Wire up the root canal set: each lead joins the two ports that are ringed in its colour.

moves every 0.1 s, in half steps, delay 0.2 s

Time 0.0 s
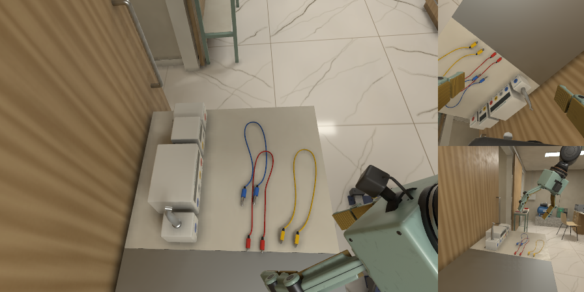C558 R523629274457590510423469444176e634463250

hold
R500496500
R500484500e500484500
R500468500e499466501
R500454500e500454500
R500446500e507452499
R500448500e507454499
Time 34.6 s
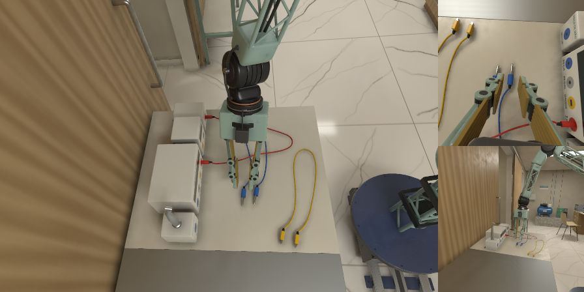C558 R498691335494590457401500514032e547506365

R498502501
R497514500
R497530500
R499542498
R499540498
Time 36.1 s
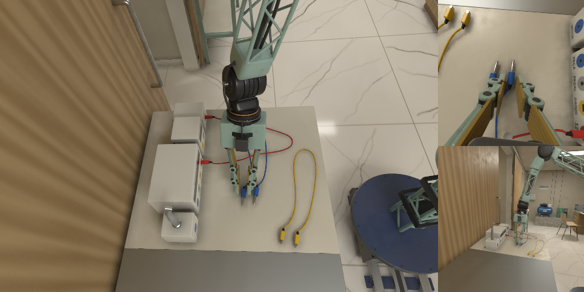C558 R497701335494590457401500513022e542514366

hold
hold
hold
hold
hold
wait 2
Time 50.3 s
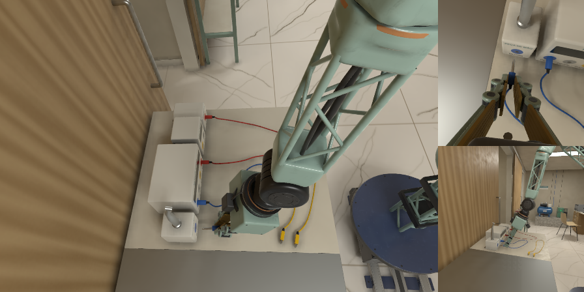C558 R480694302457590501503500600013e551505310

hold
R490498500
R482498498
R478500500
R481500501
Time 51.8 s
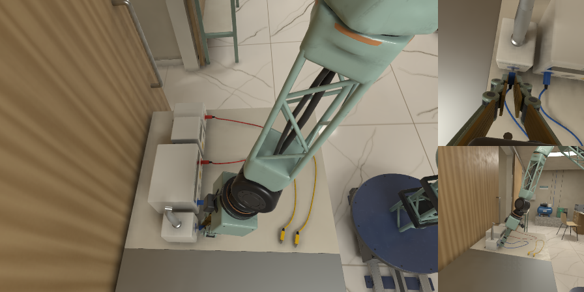C558 R470694303459591501504500600013e548508313

R468500500
R473500499
R482500498
R492502499
R497502500
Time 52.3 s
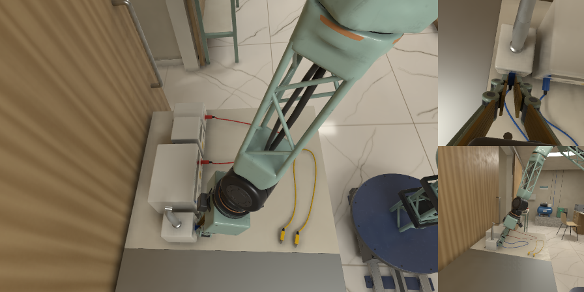C558 R468694303459591501504501600013e548509313

R500502500
hold
hold
R500502500500502500519
hold
hold
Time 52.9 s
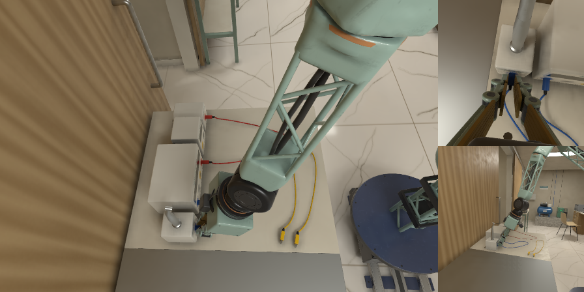C558 R468694303457590501504501600013e548508313

hold
hold
hold
R502498499
R507490500
R512480499501498502500
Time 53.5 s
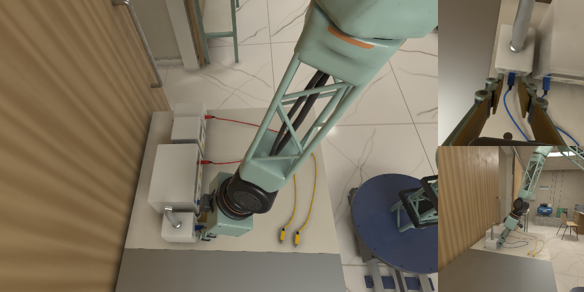C558 R468694303457590501505501600032e548509312

R522474500504490502500
R533472499508480504500
R545472498511472505500
R554474497512468506500
R558480496512466506500
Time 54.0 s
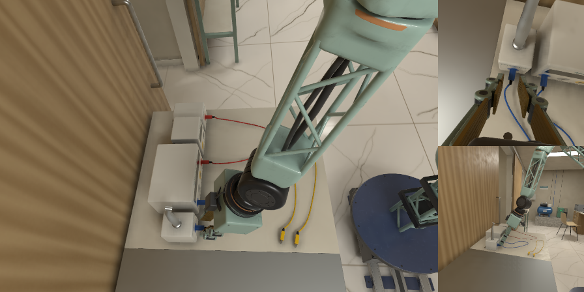C558 R474688303454589500495497600032e553501312

R561484496512466506500
R561488496512466506500
R561492496512468506500
R563496495512468506500
R563498495512466506500
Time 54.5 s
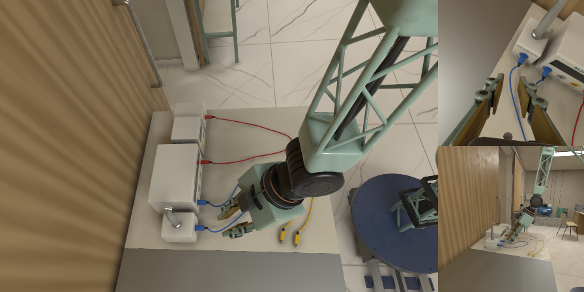C558 R489683301449586495465484592032e557495312

R563502495511466505500
R563504495511466505500
R563506495511466505500
R563508495512466506500
R562510498512466506500
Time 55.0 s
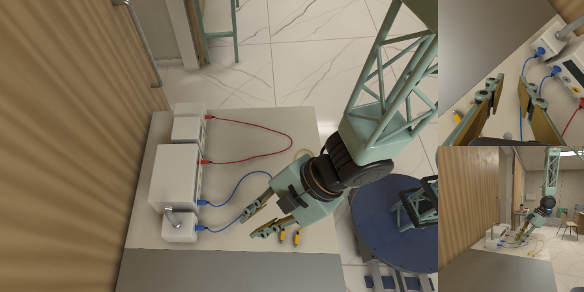C558 R506683300446583488440472575032e558495312

R563514495512466506500
R558516496511466505500
R553520495511466505500
R542524497509466506500
R530524498510466508500
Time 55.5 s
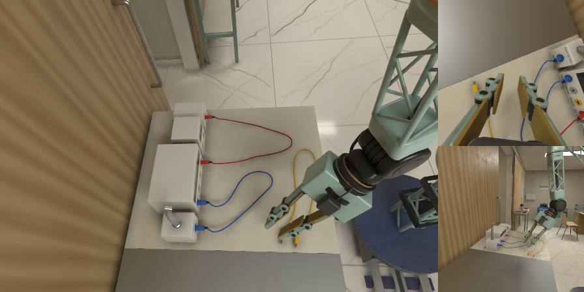C558 R522686299445581480423460550032e553501312

R520522501509470506500
R512518499507478503500
R504512499503488500500
hold
hold
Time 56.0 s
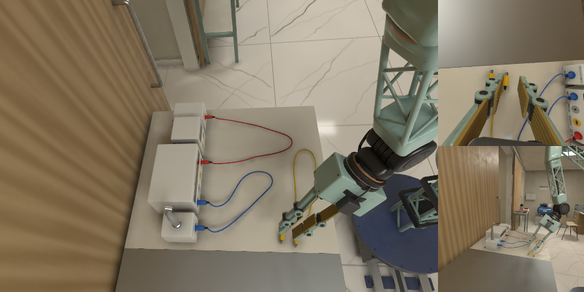C558 R529691298447580474416453526032e548508315

hold
R500512500500500500485
R498526501
R498532501
R501526502499498498500
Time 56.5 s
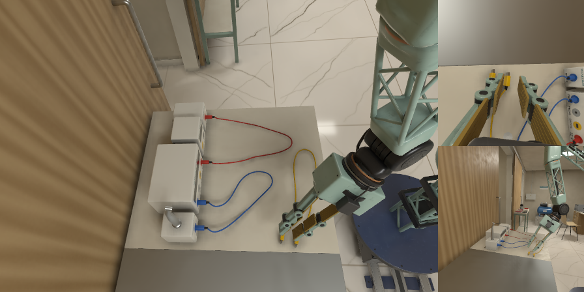C558 R529693299447581473415453525025e546511315

R503522500
R500518500500500500500
R500512500
R497508500
R492504503
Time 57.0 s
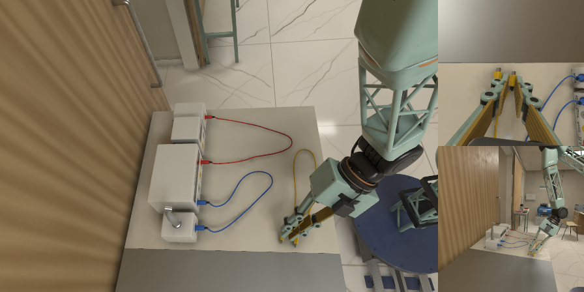C558 R529699299448581473415453525016e543517315

R490504502
R488506504
R490506502
R490508502
R491508501499500498500
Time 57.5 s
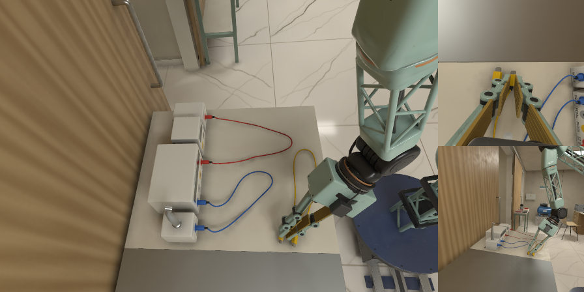C558 R526699299447580473415453525016e543516317

R493508500495500486500
R493506500492500474500
R490506500491500467500
R491506501491498467500
R493508500492498471500
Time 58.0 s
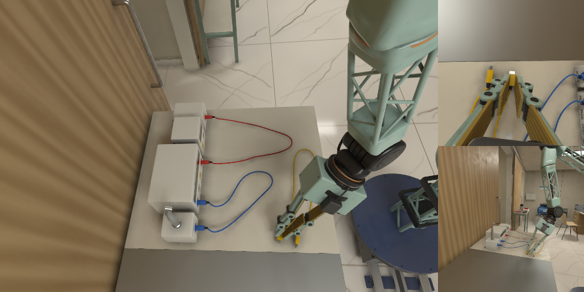C558 R524699300457585469410464527017e545509324

R494510502492500474500
R493510500492502479500
R494512502493502480500
R493516500493500483500
R494516502495500486500
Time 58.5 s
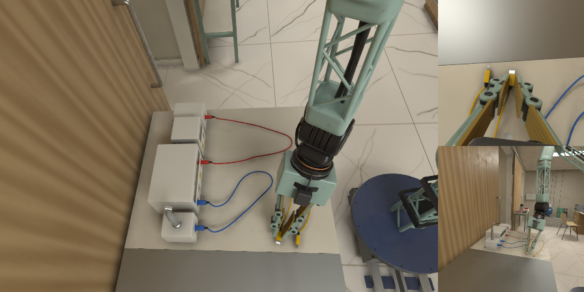C558 R522700300481591463404491528017e547505333

R496516501498502494500
R497512500
hold
hold
R497510500501500502490
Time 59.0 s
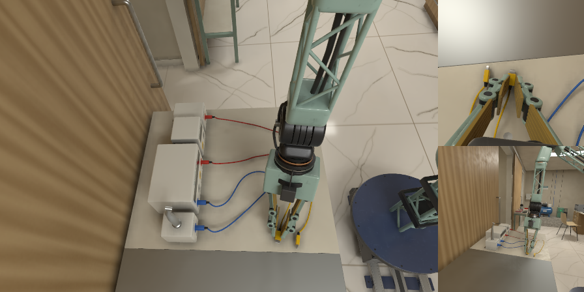C558 R521700301489591460404501528017e546506336

R497508500502500499490
R497506500502500499490
R499508498501500502493
R497500500501500502494
R496486505500502500495
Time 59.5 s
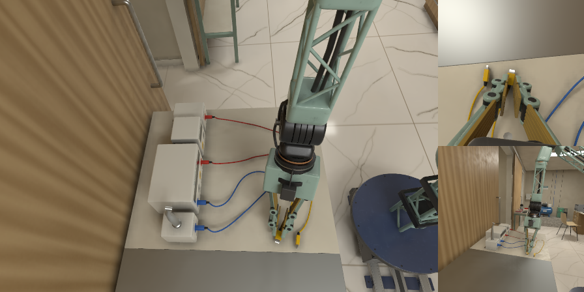C558 R521700301489591460404501528011e546505336

R490474517500510500500
R485464530500520500500
R488472525500516500495
hold
hold
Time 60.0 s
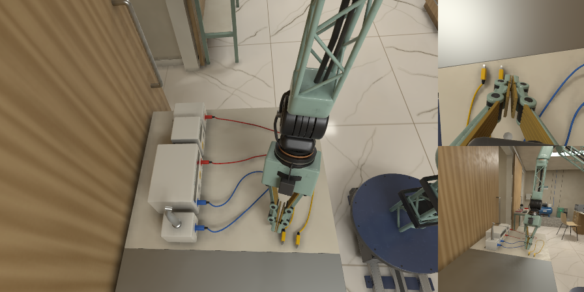C558 R519694306485591462407500537002e550499339

hold
hold
R500498497498498494532
R500494497495496486500
R499492498493494483500
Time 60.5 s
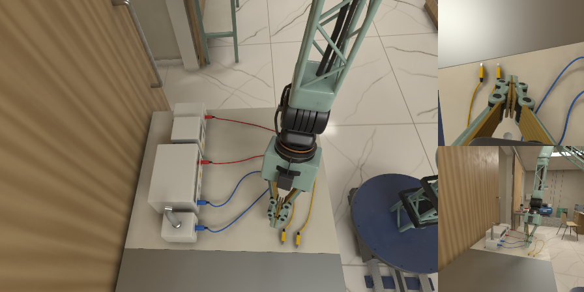C558 R519693306485591462407501537000e550500339

R499492496495494482500
R500492493493494480500
R502492489492492479500
R501494487492490474500
R501498484491490470500
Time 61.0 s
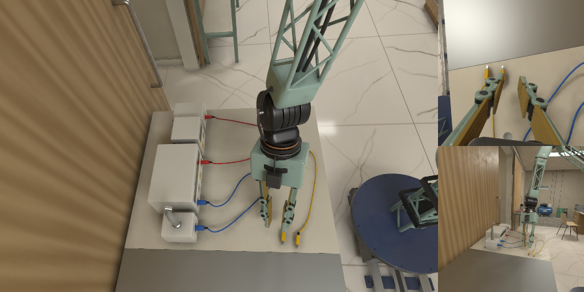C558 R519691304502590457407518532032e548502342

R501502484491490470500
R502506489491490472500
R503504493491492477500
R500506497494496485500
R502504499495498493500
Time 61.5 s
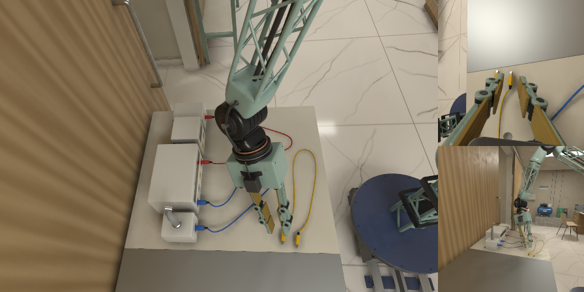C558 R519691301528583452412542522032e541513343

hold
hold
R499516498500502500485
R499528498
R499534498
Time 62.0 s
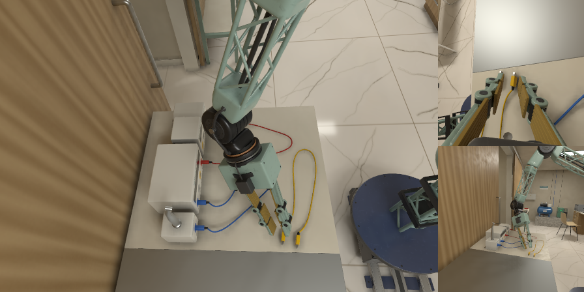C558 R519692301533581451414547520032e540516343

R502528499
R502524499
R500520500
R500512500
R502508499
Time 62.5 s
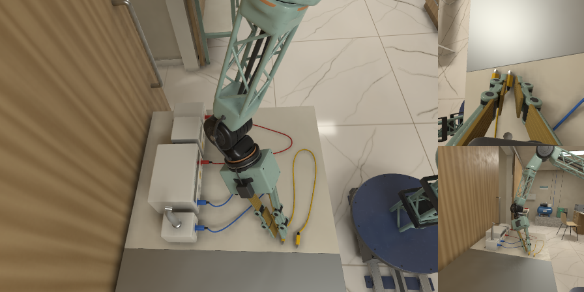C558 R519699300533580450414547520017e537522343

R505506497
R509506496
R514506495
R514508495
R512510496
